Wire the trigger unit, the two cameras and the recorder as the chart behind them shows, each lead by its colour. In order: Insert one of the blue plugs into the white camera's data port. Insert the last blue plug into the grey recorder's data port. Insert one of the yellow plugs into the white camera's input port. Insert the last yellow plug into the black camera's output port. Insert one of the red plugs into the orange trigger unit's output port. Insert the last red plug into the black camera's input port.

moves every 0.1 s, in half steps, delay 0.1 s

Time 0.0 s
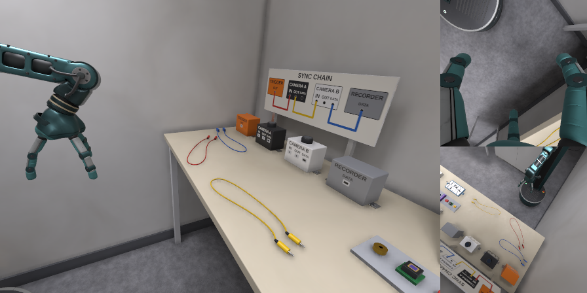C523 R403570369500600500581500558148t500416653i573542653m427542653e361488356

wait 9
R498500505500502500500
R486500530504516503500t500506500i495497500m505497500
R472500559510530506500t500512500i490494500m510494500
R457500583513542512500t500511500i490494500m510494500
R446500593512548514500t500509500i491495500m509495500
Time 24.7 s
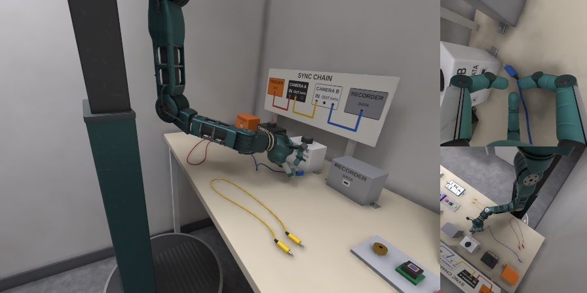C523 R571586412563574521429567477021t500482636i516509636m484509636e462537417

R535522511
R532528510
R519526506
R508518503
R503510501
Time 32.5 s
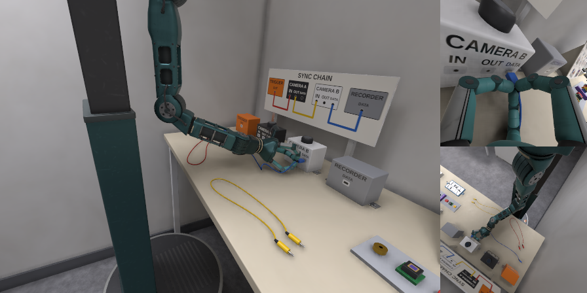C523 R577583421594527478480490403006t500491634i510506636m488507638e461537416

R504508503498514510500t500498501i497499499m504498496
R502508504497518513500t500494502i502501500m499500498
R501510502497518513500t500491502i505503501m496502498
R499508498498520510500i505503501m496502498
R499500498512518505500m496502500
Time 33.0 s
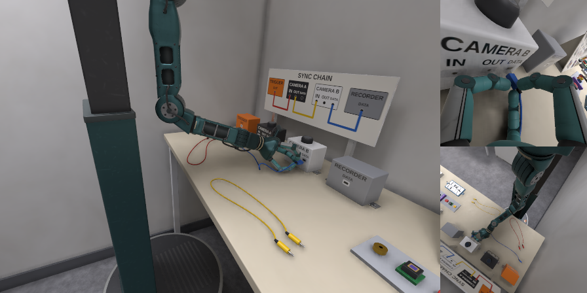C523 R577585421588534466469487406015t500484636i514508636m486508636e461537416

R497494499531514500500m497502500
R497494499544512498500
R499496498549510495500m499500500
R501496497553510498500
R501494497556508500500
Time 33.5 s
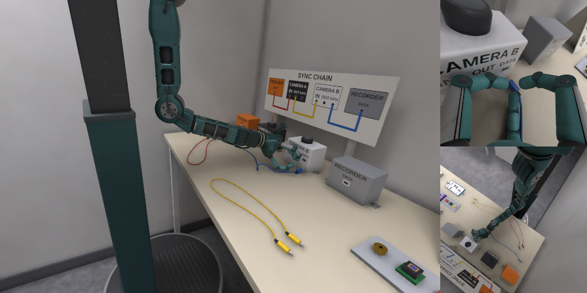C523 R577584421584544469458516410020t500482636i516509636m484509636e461537416

R501492497559506501500
R501492497559504501500m500500501
R502494495558504508500m501500500
R502494495557502520500
R504496494557500527500
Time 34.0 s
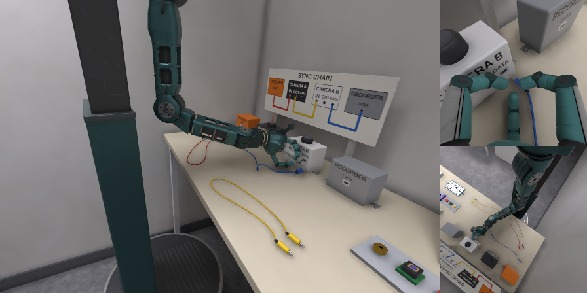C523 R577583421580559492452555432020t500482636i516509636m484509637e460537417

R504498494562500533500
R504500494573500537500
R502500495567500533500
R501500497538500521500
hold
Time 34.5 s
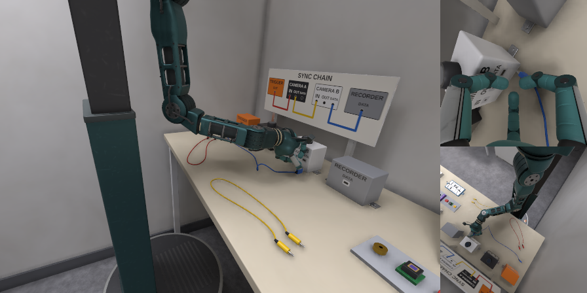C523 R577583420562573529435569466020t500482636i516509636m484509636e468537415

hold
hold
hold
R495496498
R490492494
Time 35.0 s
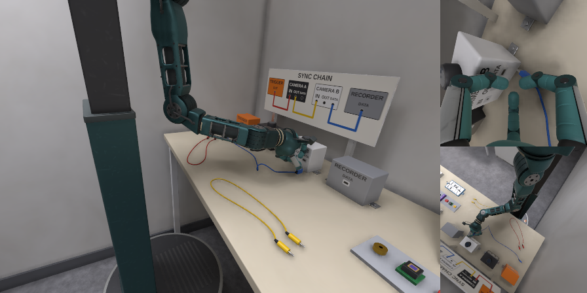C523 R577583420561573530434568467020t500482636i516509636m484509636e469536415

R478478489
R468462485
R456452480
R457450477
R472466485
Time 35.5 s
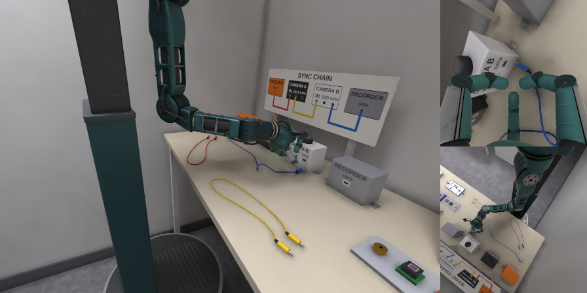C523 R569575417561573530434568467020t500482636i516509636m484509636e463537417

R488486495
hold
hold
R510534493500490500500
R517564485498480501500
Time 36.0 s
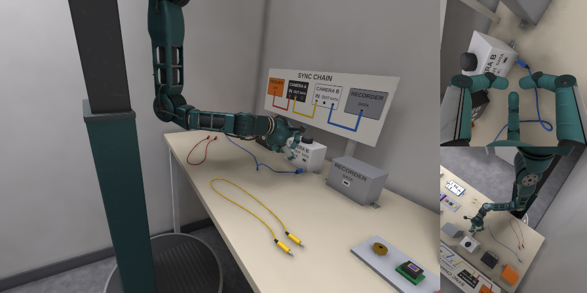C523 R567572416561573531434568467020t500482636i516509636m484509636e460537418

R527570486499476503500
R532556493499478503500
R524534499
hold
hold
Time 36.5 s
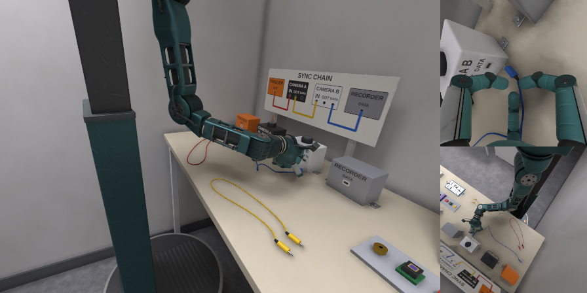C523 R573586413554574539440567457020t500482636i516509636m484509636e474536411

hold
R500500500500498500500
hold
R509506504
R522516516
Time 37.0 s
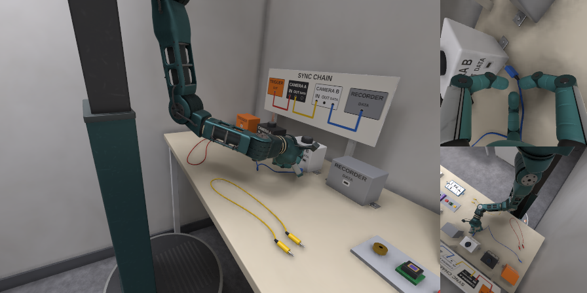C523 R573586414554574540440567456020t500482636i516509636m484509636e474536411

R528522519
R522524516
R511522508
R505516502
R502508499
